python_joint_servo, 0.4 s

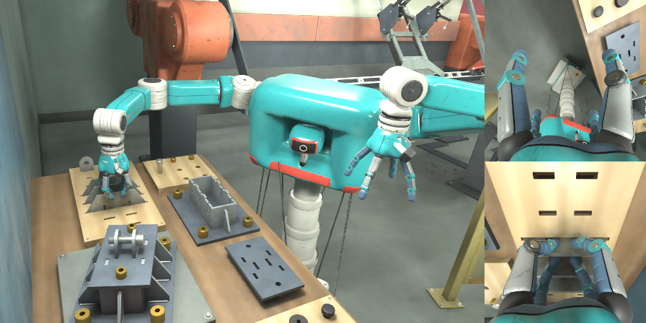R joints 76 61 -67 72 -90 90 -76, 561 -378 49, 0 0 -100, 22 -98 0, 26, tips 0 -20 123, 20 0 123, 0 20 123, -20 0 123. L joints 110 76 -80 105 -63 98 40, 420 287 242, 0 0 -100, 98 -22 0, 126, tips 0 73 123, 73 0 123, 0 -73 123, -73 0 123. Torso joints 401. Base. Camera 1209 378 616, -79 -43 -43, -51 86 7
right.servo_j([1.324, 1.062, -1.164, 1.253, -1.564, 1.566, -1.328])
right.gripper.move(0.026)
right.move_thumb(0.000, -0.020, 0.123)
right.move_index(0.020, 0.000, 0.123)
right.move_middle(0.000, 0.020, 0.123)
right.move_ring(-0.020, 0.000, 0.123)
left.servo_j([1.912, 1.335, -1.401, 1.832, -1.108, 1.703, 0.703])
left.gripper.move(0.126)
left.move_thumb(0.000, 0.073, 0.123)
left.move_index(0.073, 0.000, 0.123)
left.move_middle(0.000, -0.073, 0.123)
left.move_ring(-0.073, 0.000, 0.123)
torso.move(0.401)
base.move(0.000, 0.000, 0.000)

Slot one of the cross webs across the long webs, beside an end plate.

right.servo_j([1.322, 1.063, -1.164, 1.253, -1.564, 1.565, -1.328])
right.gripper.move(0.017)
right.move_thumb(0.000, -0.014, 0.122)
right.move_index(0.015, 0.000, 0.123)
right.move_middle(0.000, 0.016, 0.123)
right.move_ring(-0.016, 0.000, 0.123)
